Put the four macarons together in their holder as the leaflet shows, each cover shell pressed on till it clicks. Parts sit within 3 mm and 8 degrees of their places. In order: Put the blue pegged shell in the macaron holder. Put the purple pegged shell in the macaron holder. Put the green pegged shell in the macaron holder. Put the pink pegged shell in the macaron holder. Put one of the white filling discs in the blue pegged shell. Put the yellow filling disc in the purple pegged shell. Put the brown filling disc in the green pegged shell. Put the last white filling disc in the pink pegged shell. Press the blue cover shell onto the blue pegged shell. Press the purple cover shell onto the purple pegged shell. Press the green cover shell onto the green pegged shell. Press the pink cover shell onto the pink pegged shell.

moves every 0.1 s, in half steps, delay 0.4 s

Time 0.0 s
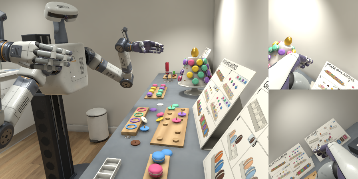C514 R440508406578531555559493420096t515488623i521606624m504606625r487607622l472604602e364573414 L523513533547532418412516455096t515512623i521394624m504394625r487393622l472396602e478570610

hold
B500497500
B500488500
B500476500
B500464500
B500454500
B500445500
B501439500
B501434500
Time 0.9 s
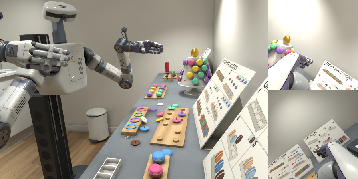C514 R439507402578531555559493420096t515488623i521606624m504606625r487607622l472604602e363573410 L522513530547532418412516455096t515512623i521394624m504394625r487393622l472396602e477570606

B500432500
B500432500
B500435500
B500440500
B500446501
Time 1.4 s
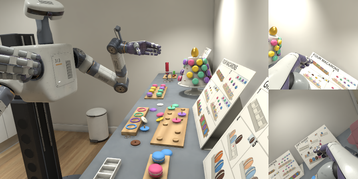C514 R431508370578531555559493420096t515488623i521606624m504606625r487607622l472604602e356573382 L514513497547532418412516455096t515512623i521394624m504394625r487393622l472396602e470570577

B500453501
B500463500
B500475499
B500487500
hold
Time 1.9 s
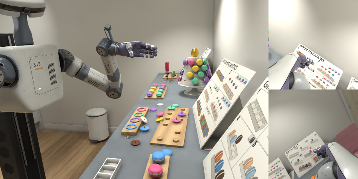C514 R423508338577531555560494420096t515488623i521606624m504606625r487607622l472604602e348573350 L506513466548532418412516455096t515512623i521394624m504394625r487393622l472396602e462570545

hold
hold
hold
hold
hold
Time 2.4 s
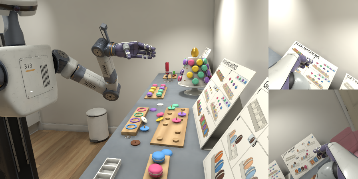C514 R421508330577531555560493420096t515488623i521606624m504606625r487607622l472604602e345573338 L504513457548532418412516455096t515512623i521394624m504394625r487393622l472396602e459570534

hold
hold
Lm500502500
Li498500500m500519499r500511501l500502501
Li496500500m500544485r500542494l502524507
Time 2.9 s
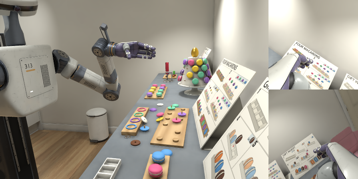C514 R421508330578531555559493420096t515488623i521606624m504606625r487607622l472604602e345573338 L504513458547532418412516455096t515512623i521394624m504394625r487393622l472396602e459570534

Li495500500m501554462r502563467l506554496
Lm502539457r503548448l507560467
Li498500500m501515471l504536455
Ll501509467
Lm501501494l500499488
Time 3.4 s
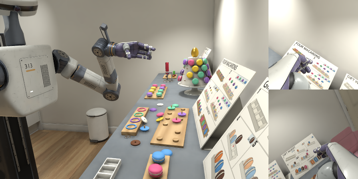C514 R421508330578531555559493420096t515488623i521606624m504606625r487607622l472604602e345573338 L504513458547532418412516455085t515512623i518395624m504430616r487426619l473413608e459570534

Lt500499500i500501500m501500496r500500495l501499494
L501508498504504497500t500488501i500511501
L501522494511512492500t500485501i500513501m500500499
L502534492518518486500t500487498i500515494
L502538490523524484500t500489492i500514486
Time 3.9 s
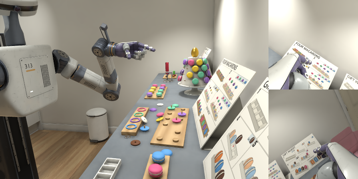C514 R421508330578531555559493420096t515488623i521606624m504606625r487607622l472604602e345573338 L504513458547532418412516455072t515512623i515395624m506456576r490460570l478462563e459570534

L502538490524526482500t500488484i500511484
L502538490525528481500t501489494i500502502m500500499
L502538490525528479500t500486496i501511498m500500497r500499498l500499498
L502536490526528481500t499499497i500501498m499500500r500499500l500499500
L502536490526528481500t500495496i501508494m500500499r500500499l500500499
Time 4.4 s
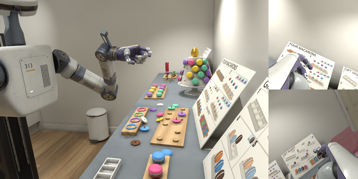C514 R421508330578531555559493420096t515488623i521606624m504606625r487607622l472604602e345573338 L504519456541537417410527467042t515494621i515416618m506456575r490460566l479461559e454572541

L502536490525528481500t501488495i502512495m500500497r500500497l500500498
L502538490525528481500t501504497i500496497m500500501r500500501l500501501
L502536490525528481500t500509498i499490499l500500502
L503536488526528481500
L501536487525528481500
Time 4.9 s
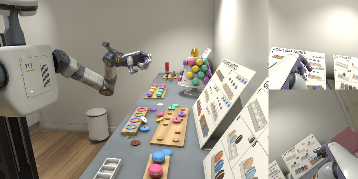C514 R421508330578531555559493420096t515488623i521606624m504606625r487607622l472604602e345573338 L504529453528551418412547500022t515479610i516428610m506456573r490460565l479461558e449568555

L501538489525528481500
L501538489525528481500
L502536490526528481500
L501536487526528481500
L501536489527528480500
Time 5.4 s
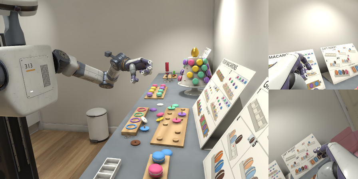C514 R421508330578531555559493420096t515488623i521606624m504606625r487607622l472604602e345573338 L504539450519564425424558530031t516485607i516421608m506456574r490459566l479461560e448559563

L501538489525528479500
L501538489525528481500
L501538487526528481500
L500538487526528481500
L499538488526528481500
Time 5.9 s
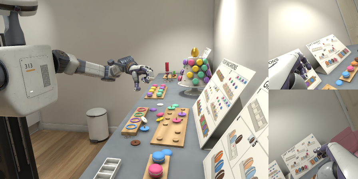C514 R421508330578531555559493420096t515488623i521606624m504606625r487607622l472604602e345573338 L504549448514576437445559559031t516485607i516421608m506456574r490459566l479461560e452550566

L498540490526528481500
L499538488525528479500
L499538488525528479500
L501538489527528480500
L500538491526528481500
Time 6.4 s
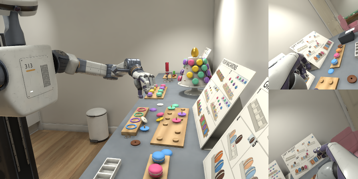C514 R421508330578531555559493420096t515488623i521606624m504606625r487607622l472604602e345573338 L504558446514586451470550581031t516485607i516421608m506456574r490459566l479461560e456547562

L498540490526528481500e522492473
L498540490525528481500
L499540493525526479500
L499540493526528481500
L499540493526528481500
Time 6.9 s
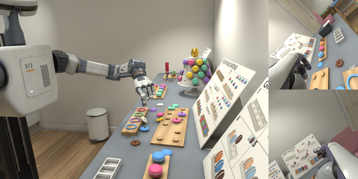C514 R421508330578531555559493420096t515488623i521606624m504606625r487607622l472604602e345573338 L504567444519592466496536593031t516485607i516421608m506456574r490459566l479461560e461547555

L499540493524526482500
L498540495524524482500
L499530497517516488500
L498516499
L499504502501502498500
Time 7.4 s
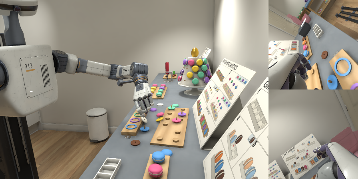C514 R421508330578531555559493420096t515488623i521606624m504606625r487607622l472604602e345573338 L504578443529594481526511596031t516485607i516421608m506456574r490459566l479461560e466546548

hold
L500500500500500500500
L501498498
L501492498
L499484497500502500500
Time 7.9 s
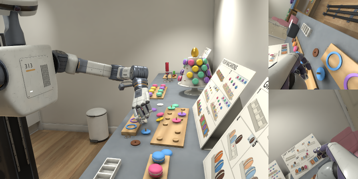C514 R421508330578531555559493420096t515488623i521606624m504606625r487607622l472604602e345573338 L504583442534593487535500594031t516485607i516421608m506456574r490459566l479461560e468546545

L500488491500508500500
L501494483500516500500
L503504479500520500500
L501506478500522500500
L500510482500520500500
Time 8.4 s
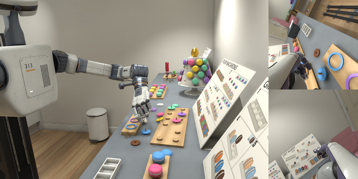C514 R421508330578531555559493420096t515488623i521606624m504606625r487607622l472604602e345573338 L504581442534593487536500593031t516485607i516421608m506456574r490459566l479461560e468545545

L500510485498518499500
L501508489498512499500
hold
hold
hold
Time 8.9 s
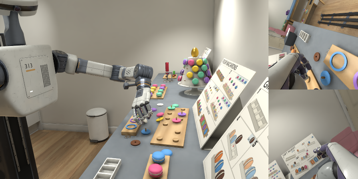C514 R421508330578531555559493420096t515488623i521606624m504606625r487607622l472604602e345573338 L504582437531593481551500586031t516485607i516421608m506456574r490459566l479461560e470546539

hold
hold
L501502503
L503502504
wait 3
L499516497503500499500
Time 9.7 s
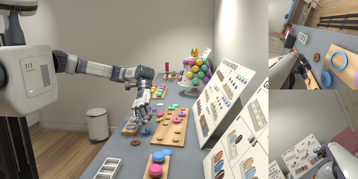C514 R421508330578531555559493420096t515488623i521606624m504606625r487607622l472604602e345573338 L504583436531593480554501584031t516485607i516421608m506456574r490459566l479461560e470547537

L498534495
L498546495e497512496
L499544497
L500536500
L500526500
hold
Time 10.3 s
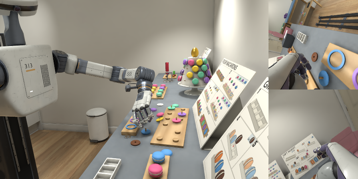C514 R421508330578531555559493420096t515488623i521606624m504606625r487607622l472604602e345573338 L504586436531593481554500584031t516485607i516421608m506456574r490459566l479461560e470548537

hold
hold
hold
hold
hold
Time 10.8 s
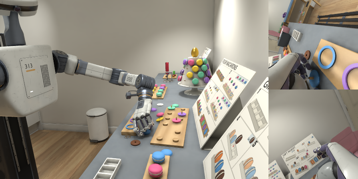C514 R421508330578531555559493420096t515488623i521606624m504606625r487607622l472604602e345573338 L504594436531593481554500584031t516485607i516421608m506456574r490459566l479461560e469551537

L498500499
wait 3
Lt501495499i501505499
hold
Li501505500
Lt500496500i500505500
Lt500497500i500505500
Lt500502500i500501500
Lt500499499i500503499m500500499r500500499l500500499
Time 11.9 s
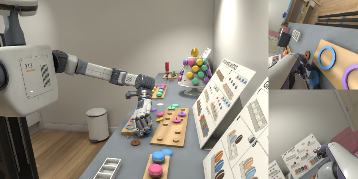C514 R421508330578531555559493420096t515488623i521606624m504606625r487607622l472604602e345573338 L504594436531593481554500584024t517481606i517426607m506456574r490459566l479461560e469551537

Lt500495499i501505498m500500497r500500497l500500497
Lt500492498i501507497l501500497
Lm500500497r500500497
L500496500t501492498i501508498m501500497r500500497l501499498
L500488500t501492498m501500497l500500498
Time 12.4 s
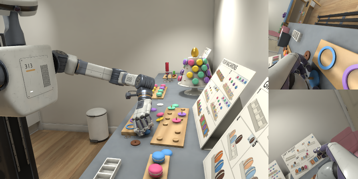C514 R421508330578531555559493420096t515488623i521606624m504606625r487607622l472604602e345573338 L504594436531593481554500584022t516480606i517429608m506456574r490459566l479461559e469551537

L497474501m500500497r500500497l500500498
L492456503m500500497l500500498
L483446508500502500500m500500497r500500497l500499498
L470448512
L458458518500504500500m500500497r499499498l500499498
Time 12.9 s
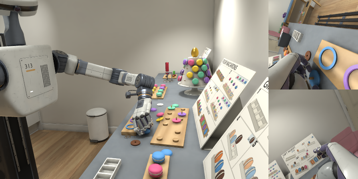C514 R421508330578531555559493420096t515488623i521606624m504606625r487607622l472604602e345573338 L504592436531593481554499584020t517478607i517430607m507456568r490460561l479460555e470550537

L450468521
L450480523
L452494522501502503500m500499499r500499499l500499499
L464500516
L481502509
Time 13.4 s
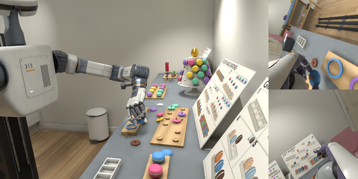C514 R421508330578531555559493420096t515488623i521606624m504606625r487607622l472604602e345573338 L497581438531593480555499583020t517478607i517430607m507456564r490459557l478459552e470546541

L495502502500502500500r500499499
L500502500
hold
L500502500
L500514504503500499500e499494506
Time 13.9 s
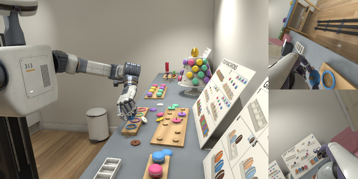C514 R421508330578531555559493420096t515488623i521606624m504606625r487607622l472604602e345573338 L489580442530593480556500583021t517478607i517430607m507455562r490458556l478458551e467546547

L501528507506500496500e498498504
L502536510508500493500
L500536504508500493500
L498528504
L500520500
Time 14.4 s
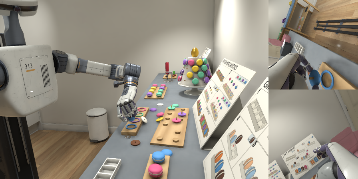C514 R421508330578531555559493420096t515488623i521606624m504606625r487607622l472604602e345573338 L489581443531593481557498582021t517478607i517430607m507455562r490457556l478458551e467545547

L502512501
L500508500
hold
hold
hold
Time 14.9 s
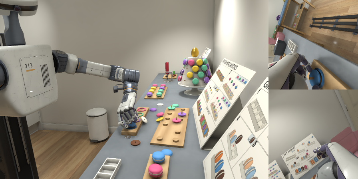C514 R421508330578531555559493420096t515488623i521606624m504606625r487607622l472604602e345573339 L489588444534593485557493582021t517478607i517430607m507455562r490457556l478458551e466547547

L500500500t500496498i500504499
L500498500t500500499i500501500
Lt500502500i500498500
Lt500503500i500497500
hold
Lm500501502r500501502l500501501
Lm500501506r500501504l500502504
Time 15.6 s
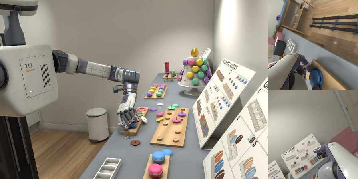C514 R421508330578531555559493420096t515488623i521606624m504606625r487607622l472604602e345573339 L489589444534593485557493582021t517478607i517429607m507455562r490457556l478458551e466547547

L500494500t499504501i499495501r500502507l501503504
L502482501m500500506l501501505
L511470505500498500500m500500506r500500504
L529460514500496500500r500500502l500500503
L553462525497496501500m500500503r500500502
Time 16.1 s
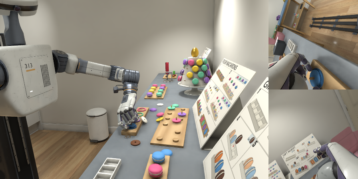C514 R421508330578531555559493420096t515488623i521606624m504606625r487607622l472604602e345573339 L489589444534593485557493582025t517481607i517426607m507456564r490458557l478459551e466547547

L573468534497496501500r500500502l500500502
L585478540497494501500
L589486541497494501500r500500501
L592492543497494501500
L592496543497496501500
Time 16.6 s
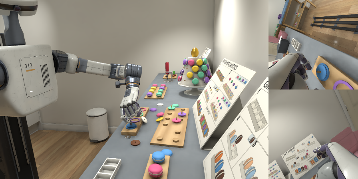C514 R421508330578531555559493420096t515488623i521606624m504606625r487607622l472604602e345573339 L492583446534593485555493583031t516485608i516422608m507457573r490460564l478461558e467544548

L591498542498496499500e510490489
L591502542498494499500e512490484
L591504542498494499500e513492477
L591508542497494501500e514496469
L589512541496494500500e520494463
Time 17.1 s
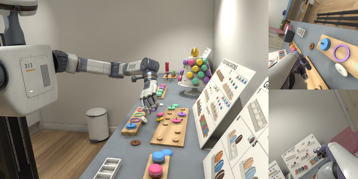C514 R421508330578531555559493420096t515488623i521606624m504606625r487607622l472604602e345573339 L513578455534593484552496585031t516485608i516422608m507457574r490460566l478460559e467542548

L589514541
L576518535498494499500
L558520527498494499500
L536518517
L516510508
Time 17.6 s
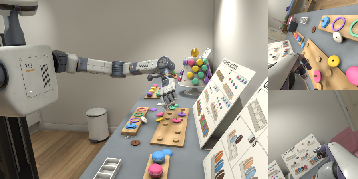C514 R421508330578531555559493420096t515488623i521606624m504606625r487607622l472604602e345574338 L538580467534592483548499588031t516485608i516422608m507457574r490460566l478460559e471541541

hold
L500500500
hold
L500502500
L500514500
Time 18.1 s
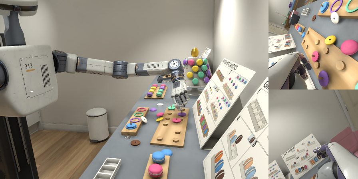C514 R421508330578531555559493420096t515488623i521606624m504606625r487607622l472604602e345573338 L550584472534592482545501589031t516485608i516422608m507457574r490460566l478460559e474540533

L497526501
L497534501500498500500
L500530500
L500526500
L500518500
L500510500
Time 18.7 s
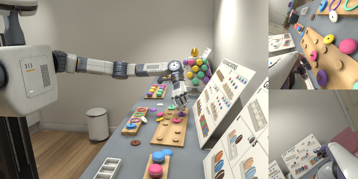C514 R421508330578531555559493420096t515488623i521606624m504606625r487607622l472604602e345573338 L550586472535592482545500589031t516485608i516422608m507457574r490460566l478460559e474541533

hold
hold
hold
Lt500495498i500504499
hold
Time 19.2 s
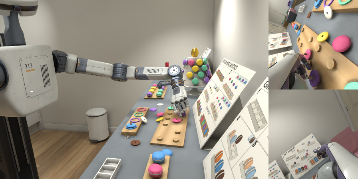C514 R421508330578531555559493420096t515488623i521606624m504606625r487607622l472604602e345573338 L550591473535592483544500590031t516485608i516422608m507457574r490460566l478460559e473544532

Lt500496499
Lt501496500i501505500
hold
Li501505500
Lt500500499i500502499
Lt500497499i501504498m500500497r500500497l501500498
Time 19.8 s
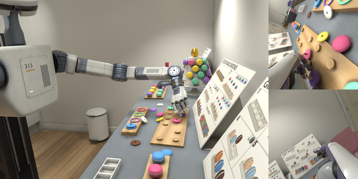C514 R421508330578531555559493420096t515488623i521606624m504606625r487607622l472604602e345573338 L550592472535592483544500590025t516481606i516425608m507457574r490460566l478460559e473544532

Lt500493498i501506497
Lm500500497r500500497l501500497
L500496500t501492498i501508498m500500497r500500497
L500488500m500500497r500500497l500500498
L494474499m500500497r500500497l500500498
L486458498m500500497r500500497l500500498
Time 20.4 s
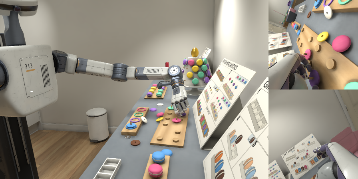C514 R421508330578531555559493420096t515488623i521606624m504606625r487607622l472604602e345573338 L550591473535592483544500590021t517479606i517429607m507456572r490460564l479460558e473544532

L466448493
L440446487m500500497r500499497l500499498e479488563
L414454482500498500500e471492577
L397466480e464496578
L391478478t500493498m500499498r499499499l500499499e464500567
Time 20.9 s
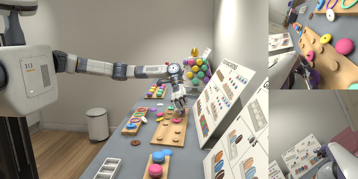C514 R421508330578531555559493420096t515488623i521606624m504606625r487607622l472604602e345573338 L549587472535592483544500590020t517478606i517429607m507456567r490460560l479460554e473542535

L389488477499500502500
L391496478
L389500477499498502500r500498499l500500499
L393504479
L401510480
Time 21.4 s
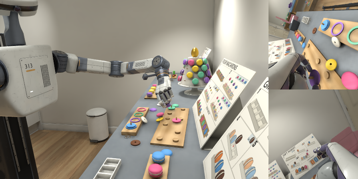C514 R421508330578531555559493420096t515488623i521606624m504606625r487607622l472604602e345573338 L532577469536592484543499590020t517478606i517429607m507456564r490459557l479459552e466541551

L415516483
L435520487499500502500e485500517
L461516493
L484510497
hold
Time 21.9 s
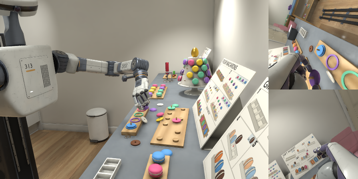C514 R421508330578531555559493420096t515488623i521606624m504606625r487607622l472604602e345573338 L505577464536592484542500591021t517478607i517429607m507455563r490457556l478459551e459541562

hold
hold
L499512497502500501500
L499526497504500502500
L499536497504500502500
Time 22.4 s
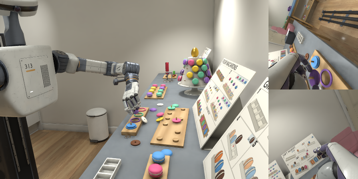C514 R421508330578531555559493420096t515488623i521606624m504606625r487607622l472604602e345573338 L494580461535592484542500591021t517478607i517429607m507455563r490457556l478459551e457542564

L503534499504500502500
L502528501
L500518500
L498510499
L500506500
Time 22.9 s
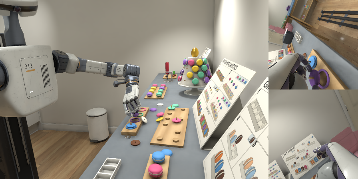C514 R421508330578531555559493420096t515488623i521606624m504606625r487607622l472604602e345573338 L493584461534593485542499591021t517478607i517429607m507455563r490457556l478459551e457543563

L500504500
hold
hold
hold
Lt500496499i501504499
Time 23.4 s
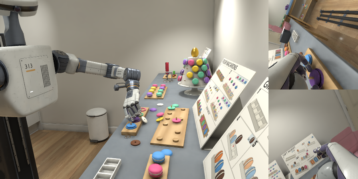C514 R421508330578531555559493420096t515488623i521606624m504606625r487607622l472604602e345573338 L494589461534593486542499591021t517478607i517429607m507455563r490457556l478459551e457545562

L500498500t499500500i500501500
Lt500502500i500498500
Lt500503500i500497500
Li500498500
Li500498500m500500502r500501501l500501501
Li499499500m500501506r500501502
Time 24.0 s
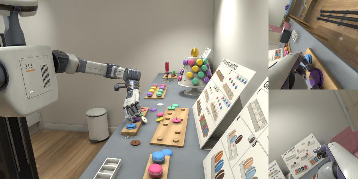C514 R421508330578531555559493420096t515488623i521606624m504606625r487607622l472604602e345573338 L494589461534593486542498591021t517478607i517429608m507455563r490457556l478459551e457545562

L500494500t499504501i499495501r500502506l501502505
L500482500m500500506r500501504l501501504
L510468507500498500500i499497500m500500506r500501507
L525458518500496500500r500501505l500500502
L546458535500492500500r500501503
